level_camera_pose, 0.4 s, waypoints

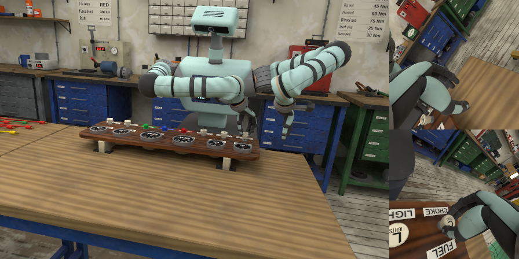R 209 298 935, 1 100 1, 87 -1 49, 19, tips 13 24 104, 20 56 105, 6 55 105. L 326 270 839, 0 100 0, -43 0 -90, 36, tips 13 -15 104, 19 -64 105, 5 -64 105. Base. Camera 390, 2 30 95, 100 -6 0
R552574484501600501587499549019t500500500i500500500m500500500 L581568460500600500457500410036t500500500i500500500m500500500 B500500500

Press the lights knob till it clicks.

R552576484501600501588499548005t500507498i500496499m500496499 L581568460500600500457500410037m500499500
